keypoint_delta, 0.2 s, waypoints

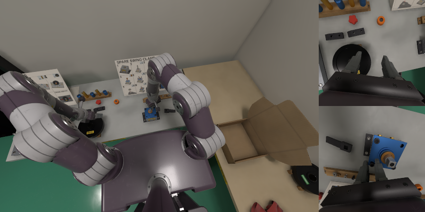R -41 809 409, -1 100 1, -84 0 -54, 20. L -422 737 312, 6 92 38, 99 0 -15, 60. Base. Camera 902, 0 89 46, 100 0 0

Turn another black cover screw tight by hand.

R500500500495500505504500494 B500500500
